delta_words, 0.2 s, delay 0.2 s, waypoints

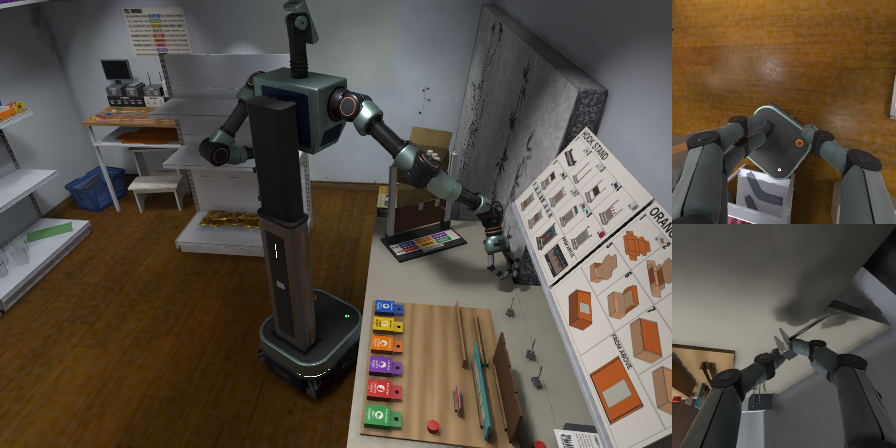R 564 1013 1188, 19 83 -53, 96 -4 27, 15, tips 0 -6 144, 12 14 145, -12 37 147. L -374 1007 1794, -32 93 -18, 9 22 97, 39, tips 0 29 146, 12 -28 146, -12 -28 147. Base. Camera 1878, -2 55 84, 100 3 0

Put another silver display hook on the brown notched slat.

R left 13 down 1 away 23 tipaway 3 cw 8 tipright 1 close 15t500509496i500489496m500501500 L near 1 tipaway 0 open 1i500500500m500500500 B501500500
